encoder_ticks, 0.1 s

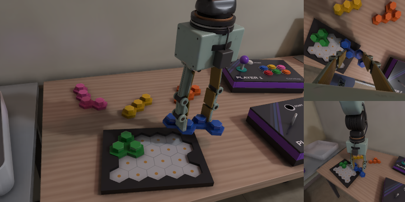R joints -2 46 111 -2 23 -7, 759 25 90, 1 -1 -100, 19 -98 2, 70. Torso joints 178. Base. Camera 308 323 491, 77 -30 -57, -32 -94 6
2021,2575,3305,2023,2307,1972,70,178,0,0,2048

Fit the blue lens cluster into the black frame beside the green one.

1982,2573,3312,2051,2309,1827,64,178,0,0,2048
